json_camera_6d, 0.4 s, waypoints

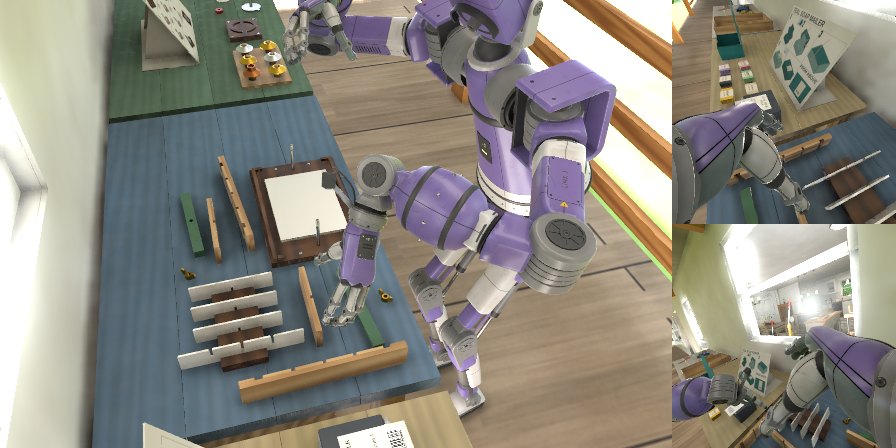R -18 -309 1038, 29 95 -15, -78 15 -61, 96, tips 15 -12 123, 21 106 124, 4 106 125, -13 107 122. L -19 113 992, -51 56 65, -17 -81 56, 96, tips 15 12 123, 21 -106 124, 4 -106 125, -13 -107 122. Base. Camera 946, 0 -73 -69
{"right": {"position": [-0.018, -0.309, 1.038], "rotation": [0.551, -0.291, -0.782, -0.782, 0.148, -0.606], "gripper": 0.096, "thumb": [0.015, -0.012, 0.123], "index": [0.021, 0.106, 0.124], "middle": [0.004, 0.106, 0.125], "ring": [-0.013, 0.107, 0.122]}, "left": {"position": [-0.019, 0.113, 0.992], "rotation": [-0.844, -0.170, -0.509, -0.173, -0.811, 0.558], "gripper": 0.096, "thumb": [0.015, 0.012, 0.123], "index": [0.021, -0.106, 0.124], "middle": [0.004, -0.106, 0.125], "ring": [-0.013, -0.107, 0.122]}, "base": [0.000, 0.000, 0.000]}

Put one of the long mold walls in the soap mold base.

{"right": {"position": [-0.017, -0.309, 1.038], "rotation": [0.551, -0.291, -0.782, -0.782, 0.148, -0.606], "gripper": 0.096, "thumb": [0.015, -0.012, 0.123], "index": [0.021, 0.106, 0.124], "middle": [0.004, 0.106, 0.125], "ring": [-0.013, 0.107, 0.122]}, "left": {"position": [-0.005, 0.165, 0.971], "rotation": [-0.851, -0.166, -0.498, -0.281, -0.658, 0.699], "gripper": 0.096, "thumb": [0.015, 0.012, 0.123], "index": [0.021, -0.106, 0.124], "middle": [0.004, -0.106, 0.125], "ring": [-0.013, -0.107, 0.122]}, "base": [0.000, 0.000, 0.000]}
